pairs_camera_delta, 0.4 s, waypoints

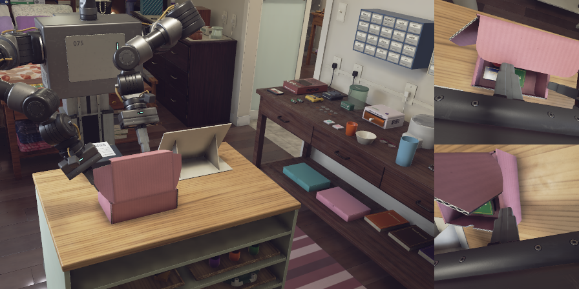R -350 124 1298, 42 80 44, -76 57 -31, 0. L -216 13 1326, 24 96 -14, -87 15 -48, 0. Base. Camera 771, 7 -90 -43

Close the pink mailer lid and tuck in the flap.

R: position x=-1 y=+1 z=-1 rotation rx=+0.0 ry=-0.2 rz=+0.6 grip=+2 | L: position x=+3 y=-26 z=-15 rotation rx=+3.0 ry=-0.3 rz=+1.7 | base forward=+0 left=+0 turn_left=+0.0
